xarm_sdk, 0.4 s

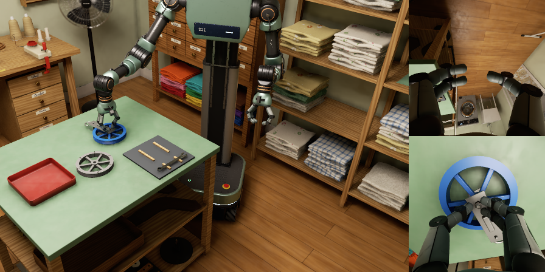R 522 -435 53, -1 1 -100, 71 -70 -1, 12, tips 0 -15 146, 12 14 146, -12 14 146. L 442 272 137, 38 0 -93, 42 89 17, 32, tips 0 25 129, 12 -24 131, -12 -24 130. Base. Camera 1990 300 1087, -82 -15 -56, -20 98 4
right.set_servo_cartesian([522.1, -434.6, 53.2, -179.4, -0.2, 45.5])
right.set_gripper_position(83)
right.move_thumb(0.0, -15.4, 145.6)
right.move_index(11.5, 14.2, 146.4)
right.move_middle(-11.5, 14.0, 146.5)
left.set_servo_cartesian([442.1, 271.7, 137.1, 169.6, 19.8, 151.2])
left.set_gripper_position(215)
left.move_thumb(0.0, 25.3, 129.4)
left.move_index(11.5, -23.7, 130.5)
left.move_middle(-11.5, -23.7, 130.4)
base.move(0.0, 0.0, 0.0)

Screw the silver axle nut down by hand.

right.set_servo_cartesian([522.3, -436.8, 53.3, -179.3, -0.1, 99.6])
right.set_gripper_position(84)
right.move_thumb(0.0, -15.6, 145.7)
right.move_index(11.5, 13.8, 146.3)
right.move_middle(-11.5, 13.4, 146.4)
left.set_servo_cartesian([442.3, 271.6, 137.1, 169.6, 19.8, 151.2])
left.set_gripper_position(216)
left.move_thumb(0.0, 24.9, 129.7)
left.move_index(11.5, -24.3, 130.5)
left.move_middle(-11.5, -24.3, 130.4)
base.move(-0.1, 0.0, 0.0)
